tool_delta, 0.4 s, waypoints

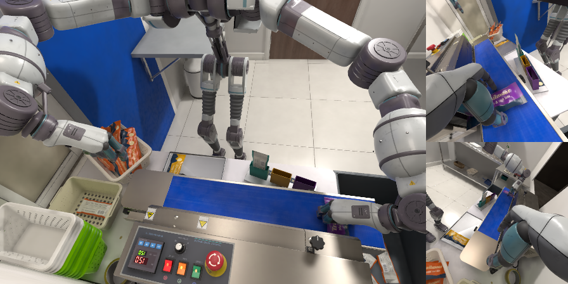R -379 521 385, -9 98 15, 98 11 -17, 48, tips 21 11 154, 21 105 155, 9 54 93. L 300 757 248, 3 99 12, 98 0 -21, 48, tips 22 -11 153, 22 -105 155, 9 -54 93. Base. Camera 916, -10 79 61, 99 12 0

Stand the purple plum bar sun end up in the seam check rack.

R499501500500500500501t500500500i500500500m500500500 L499501507501500500491t500494492i500506491m500500500 B500500500
